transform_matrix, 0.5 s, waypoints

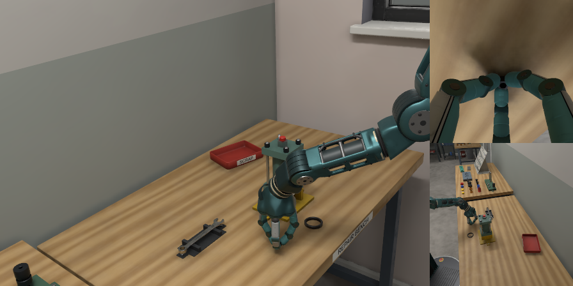R 314 323 15, 0 0 -100, -88 -47 0, 8, tips 0 -10 152, 12 7 152, -10 6 152. Base. Camera -562 748 729, 87 -28 -41, -33 -94 -7
matrix: 0.471 -0.882 0.002 0.314 -0.882 -0.471 0.003 0.323 -0.002 -0.004 -1.000 0.015; gripper: 0.008; thumb: 0.000 -0.010 0.152; index: 0.012 0.007 0.152; middle: -0.010 0.006 0.152
base: 0.000 0.000 0.000

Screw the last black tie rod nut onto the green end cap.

matrix: 0.471 -0.882 0.003 0.314 -0.882 -0.471 0.003 0.323 -0.001 -0.004 -1.000 0.015; gripper: 0.015; thumb: 0.000 0.011 0.138; index: -0.015 -0.008 0.132; middle: 0.017 -0.009 0.131
